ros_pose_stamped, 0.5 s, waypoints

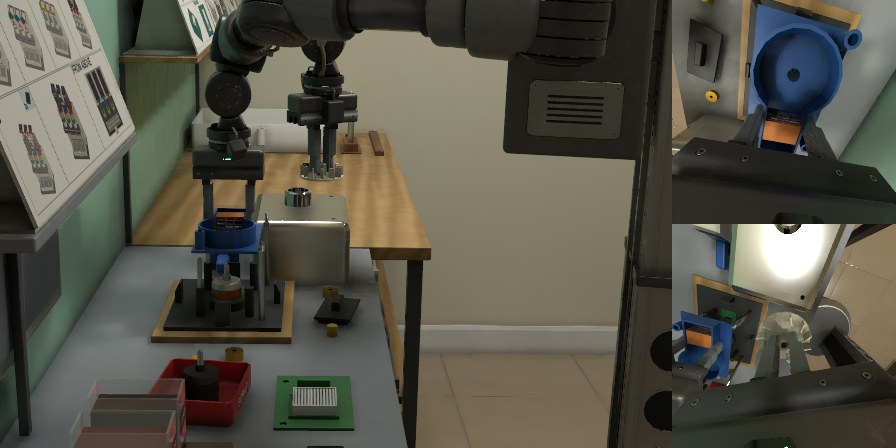R 440 -151 981, 0 1 -100, -74 -67 0, 14. L 565 -26 906, 0 0 -100, 98 21 0, 52. Base. Camera 101 1509 1333, 18 -95 -26, -98 -19 2
right_pose: {position: {x: 0.4402, y: -0.1507, z: 0.9807}, orientation: {x: -0.915, y: 0.404, z: 0.001, w: 0.003}}
right_gripper: {position: 0.0141}
left_pose: {position: {x: 0.5651, y: -0.0264, z: 0.9061}, orientation: {x: -0.629, y: -0.777, z: -0.001, w: 0.002}}
left_gripper: {position: 0.0521}
base: {forward: 0.0000, left: 0.0000, turn_left: 0.000}

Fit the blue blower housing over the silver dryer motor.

right_pose: {position: {x: 0.4403, y: -0.1503, z: 0.9807}, orientation: {x: -0.915, y: 0.403, z: 0.001, w: 0.002}}
right_gripper: {position: 0.0078}
left_pose: {position: {x: 0.5652, y: -0.0242, z: 0.8914}, orientation: {x: -0.629, y: -0.777, z: -0.001, w: 0.003}}
left_gripper: {position: 0.0420}
